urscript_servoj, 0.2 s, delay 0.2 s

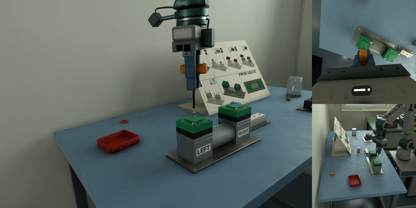R joints -27 7 8 106 -1 68 5, 405 234 184, 0 -1 -100, 50 -86 1, 15. Torso joints 430. Base. Camera 44 563 275, 82 -51 -26, -55 -83 -6
servoj([-0.4694, 0.1136, 0.1410, 1.8433, -0.0231, 1.1928, 0.0902])
rq_move(220)
set_torso([0.430])
set_base([0.000, 0.000, 0.0000])

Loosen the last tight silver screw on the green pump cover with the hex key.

servoj([-0.5380, 0.1044, 0.1028, 1.8514, -0.0167, 1.1899, 1.0085])
rq_move(255)
set_base([0.000, 0.000, 0.0001])
